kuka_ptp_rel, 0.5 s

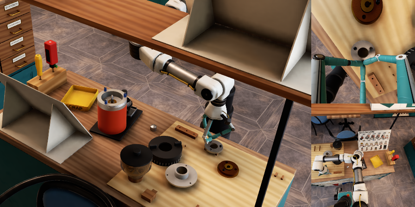R joints 77 7 -94 92 -105 85 -33, 392 135 864, 0 0 -100, 49 -87 0, 2, tips 0 -7 165, 8 3 167, -7 4 167. Torso joints 406. Base. Camera 1653 625 1991, -70 -42 -58, -55 83 6

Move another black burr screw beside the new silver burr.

PTP_REL {A1 -0.47, A2 -0.02, A3 -0.42, A4 -0.34, A5 -0.46, A6 -0.53, A7 -0.16}
GRIP(0.0)
SET_index({index_x -0.9, index_y 1.0, index_z -1.5})
